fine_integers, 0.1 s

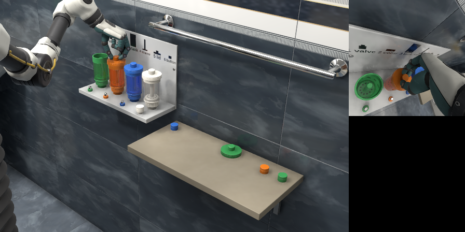R 618 -303 202, 1 -1 -100, 38 -93 2, 14, tips 16 32 124, 24 61 125, 7 62 125, -10 43 56, -22 42 51. Base. Camera -832 -798 760, 87 17 -46, 20 -98 2
61764,-30259,20178,30689,6033,192,1433,1581,3234,12377,2386,6110,12467,666,6224,12477,-997,4309,5582,-2175,4161,5138,0,0,0

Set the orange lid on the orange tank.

61822,-30258,20096,30691,6040,191,0,1701,4468,11980,2278,5497,12296,626,5471,12185,-1009,4337,5556,-2108,4075,5206,-2,-2,1
